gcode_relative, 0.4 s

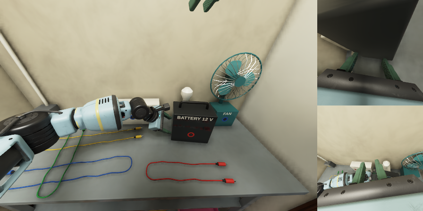R 552 -43 1357, 77 36 -52, 43 -90 1, 28. L 630 10 904, 37 -60 -71, -90 -2 -45, 70. Base. Camera 216 12 1292, 83 10 -54, 12 -99 0

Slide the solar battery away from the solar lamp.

T2 G91 G1 X-1.9 Y-10.3 Z8.7
M100 (base) 0.0 0.3 0.1
